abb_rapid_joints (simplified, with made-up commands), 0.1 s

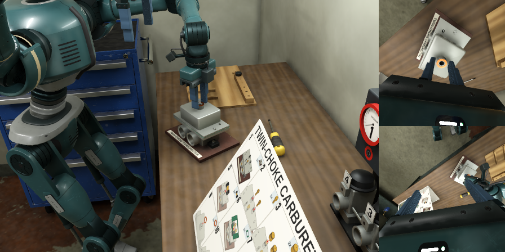R joints 148 31 -116 92 -42 98 -127, 390 -148 411, 0 0 -100, 0 100 0, 110. L joints 97 12 -98 82 -82 86 -136, 484 9 139, 0 2 -100, 41 91 2, 32. Torso joints 418. Base. Camera 738 -925 674, -25 80 -54, 96 26 -5
T_ROB_R: MoveAbsJ [148.2,31.4,-115.5,92.4,-42.3,98.2,-127.0], v10, fine, tool0;
T_ROB_R: g_MoveTo 110.0;
T_ROB_L: MoveAbsJ [97.5,12.5,-97.8,81.6,-82.4,85.7,-136.0], v10, fine, tool0;
T_ROB_L: g_MoveTo 32.2;
Set_torso [418.2];
Set_base [0.0,0.0,0.0];

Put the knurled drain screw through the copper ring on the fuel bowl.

T_ROB_R: MoveAbsJ [148.2,31.5,-115.5,92.5,-42.3,98.2,-126.9], v10, fine, tool0;
T_ROB_L: MoveAbsJ [98.7,12.7,-97.0,81.7,-81.4,87.0,-136.1], v50, fine, tool0;
Set_base [0.1,-0.1,0.0];
